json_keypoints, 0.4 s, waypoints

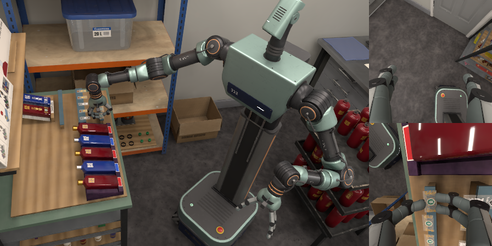R 421 -641 47, -11 6 -99, 86 -50 -12, 16, tips 0 -17 129, 12 16 131, -12 16 131. L 421 309 212, 43 0 -90, 0 -100 0, 126, tips 0 75 145, 12 -74 147, -12 -74 147. Base. Camera 1157 427 1331, -58 -41 -71, -67 73 13
{"right": {"points": [433.6, -647.6, 166.5, 405.6, -631.8, 49.5, 435.9, -649.7, 45.2], "thumb": [0.0, -16.8, 129.2], "index": [11.5, 15.7, 130.8], "middle": [-11.5, 15.9, 130.5]}, "left": {"points": [369.0, 309.4, 320.6, 421.2, 236.3, 212.6, 420.8, 382.4, 212.4], "thumb": [0.0, 75.1, 145.4], "index": [11.5, -74.1, 146.5], "middle": [-11.5, -74.1, 146.5]}, "base": [0.0, 0.0, 0.000]}

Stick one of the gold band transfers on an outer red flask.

{"right": {"points": [430.9, -646.0, 174.8, 405.9, -631.9, 57.1, 435.0, -649.0, 53.7], "thumb": [0.0, -16.5, 128.3], "index": [11.5, 14.8, 130.5], "middle": [-11.5, 15.1, 130.4]}, "left": {"points": [369.4, 309.6, 320.4, 421.6, 236.5, 212.4, 421.2, 382.6, 212.1]}, "base": [0.1, -0.2, 0.000]}
